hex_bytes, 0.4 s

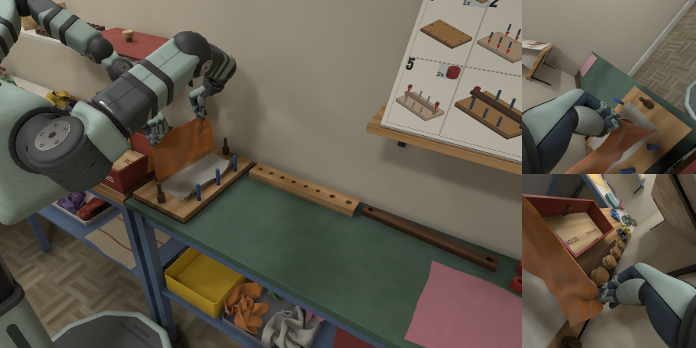R -187 511 1034, 0 100 1, -83 0 56, 0, tips 12 36 105, 18 45 106, 2 41 105, -11 38 102. L -295 509 865, -1 100 -1, -83 0 55, 0, tips 13 -33 105, 19 -41 105, 4 -40 106, -11 -39 102. Base. Camera 694, 1 58 81, 100 -2 0

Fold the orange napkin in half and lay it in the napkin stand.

7FA7F782D800800800FE58008008008008008008008008008008008007FC802829800800800FFF800800800800800800800800800800800800800800800
